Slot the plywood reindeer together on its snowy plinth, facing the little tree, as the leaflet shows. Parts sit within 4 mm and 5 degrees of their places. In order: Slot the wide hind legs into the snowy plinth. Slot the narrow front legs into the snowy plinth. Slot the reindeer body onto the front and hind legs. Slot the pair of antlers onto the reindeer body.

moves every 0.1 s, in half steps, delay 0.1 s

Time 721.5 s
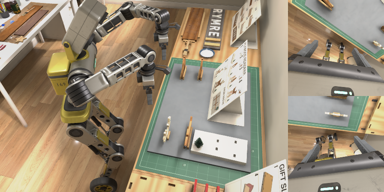C546 R493702453500600500507500400110e434654411 L512713543500600500508500400110e466674596

hold
R500494500 L500494500
R500482500e500482500 L500482500e500482500
R500464500e500464500 L500464500e500464500
R500452500e500454500 L500452500e500454500
R500448500e499454503 L500448500e499452498
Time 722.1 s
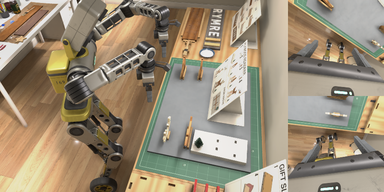C546 R493697453500600500507500400110e434650411 L512707543500600500508500400110e466671596

R500452500e499456503 L500452500e499454498
R500458500e500458500 L500458500e500458500
R500466500e501460497 L500466500e501462502
R500480500e501468496 L500478500e501470504
hold
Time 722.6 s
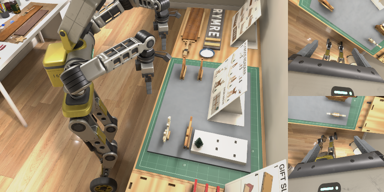C546 R493685453500600500507500400110e434638411 L512696543500600500508500400110e466659596

R500500500
hold
hold
hold
B500500498
B500500492
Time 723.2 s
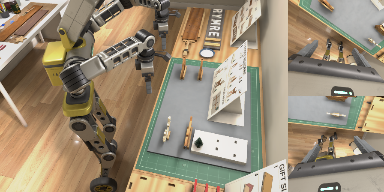C546 R493685453500600500507500400110e434636411 L512695543500600500508500400110e466657596

B500500483
B500500474
R499500498 L499500498 B500500466
B500500458
R499500498 L499500498 B500500450
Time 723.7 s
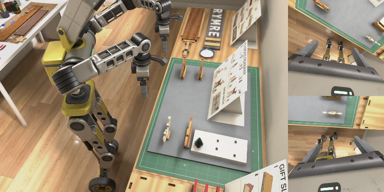C546 R487685445500600500498500400110e423636407 L514695532500600500499500400110e475657588

B500500443
L501500497 B500500436
B500500431
B500500426
B500500423
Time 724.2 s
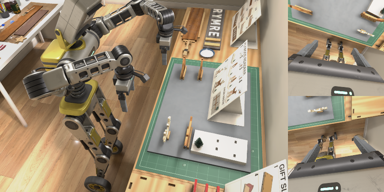C546 R468685425500600500476500403110e396637403 L515695504500600500476500403110e490657566

R497500499 B500500420
B500500418
B500500416
B500500417
B500500418
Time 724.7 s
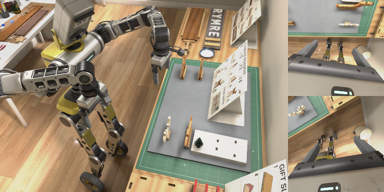C546 R441685408500600500450500413110e369637406 L507695472500600500451500413110e499657542

B500500420
B500500423
B500500427
B500500431
B500500437
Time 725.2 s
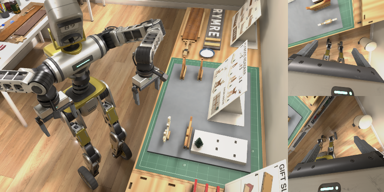C546 R405685399500600500426500433110e333637421 L488695438500600500426500433110e502657504

R503498501 B500500443
B500500450
L501500502 B500500458
B500500467
B500500475
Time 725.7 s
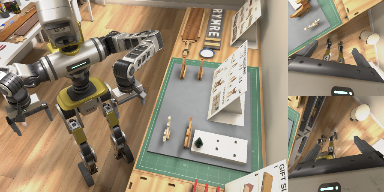C546 R384685399500600500415500447110e320637432 L472695423500600500415500447110e499657488

R502500499 B500500483
L503500501
R502500499 B506500501
B518500507
R503502497 B532500511
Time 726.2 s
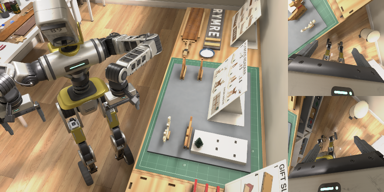C546 R379685400500600500412500452110e316636435 L468695419500600500412500452110e498657483

B545501516
B555501519
B560501521
L502500499 B561501522
B558501521
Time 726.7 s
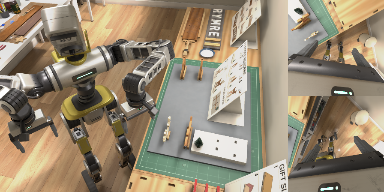C546 R398685378500600500415500447110e334636409 L486695403500600500415500447110e512657468

B551501518
B540501514
B527501510
L497498503 B513500505
hold
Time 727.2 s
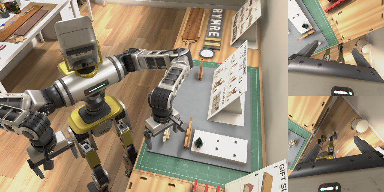C546 R420685356500600500419500441110e354636383 L507695387500600500419500441110e528657454

hold
hold
hold
hold
hold
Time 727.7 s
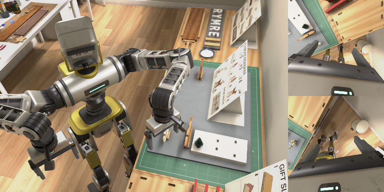C546 R420685356500600500419500442110e353636384 L506695387500600500419500441110e528657454

hold
L505506521501494502460
L509510546499488503460
L515516569499482504460
L517518583500478506463
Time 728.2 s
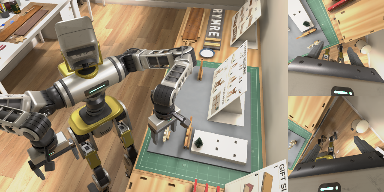C546 R420685356500600500419500441110e353636384 L508697395499600499424498435069e534658462

L519522595500474506500
L519522601498470507500
L520522603499468509500
L520522603499466509500e527524611
L522524602501466508500e517526614
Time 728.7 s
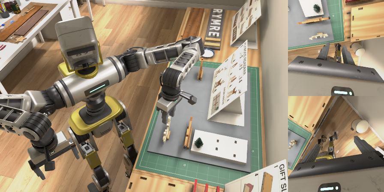C546 R420685356500600500419500441110e353636384 L512703419493600497442493419040e543663483

L522522602501464508500
L521522601499464511500
L520522599499464511500
L520522597501464508500
L519520595501464508500
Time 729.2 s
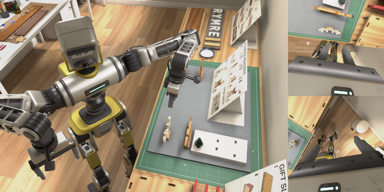C546 R420685356500600500419500441110e353636384 L518709446486599492473488404040e544674514

L520520592499464509500
L520522592499464509500
L520522590499464509500
L520520590501464508500e429562583
L520520590501464508500e421554573
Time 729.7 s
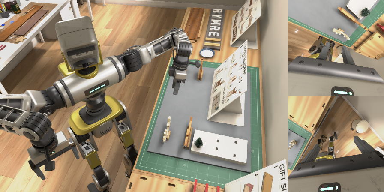C546 R420685356500600500419500441110e353636384 L523714471482597485507486401040e531689543

L519522589499464509500e408536573
L520522590499464509500e399512570
L520520590499464509500e394490563
L520520590499464509500e393468553
L520520592501464508500e394452544
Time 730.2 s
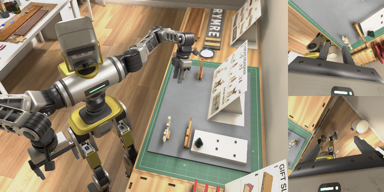C546 R420685356500600500419500442110e353637384 L528720495480595477541486410040e506696562

L521520594501464508500e408456529
L523520594501464508500e424482519
L524522595499464509500
L524522597499464509500
L523522600499466509500
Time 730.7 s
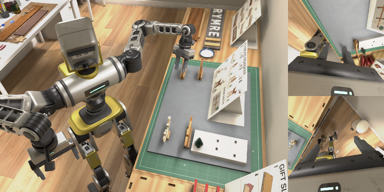C546 R420685356500600500419500442110e354637384 L535726523482593468572490431040e480689569

L523524600501466508500
L523524600501466508500e484488501
L523524600498466507500e492478501
L524524602500468506500
L523522600500470506500
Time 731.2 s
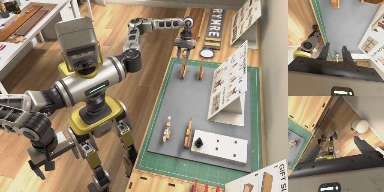C546 R420685356500600500419500441110e353636384 L541732550486591462590496456040e477686570

L523520587500474506500
L521518575499480504500e527484497
L515514558501486504500e527482497
L511510540501490502500e520492497
L507506521501494502500
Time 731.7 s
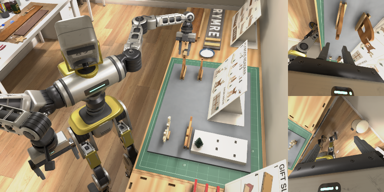C546 R420685356500600500419500442110e353636384 L545737569489590459596500473040e483684569

hold
hold
hold
L500534500
L501568497
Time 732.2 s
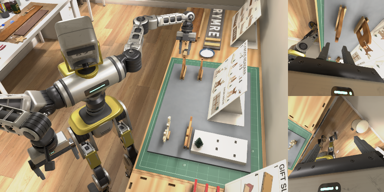C546 R420685356500600500419500441110e353636384 L545737569489591459596500474040e483684569

L501582497
L502578499501500497500
L500560500
L500538500
L500518500
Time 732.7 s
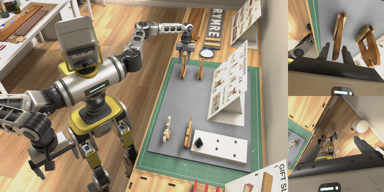C546 R420685356500600500419500441110e353636384 L546756569489591459596500474040e484692569

hold
hold
hold
L500500500500500500460
hold
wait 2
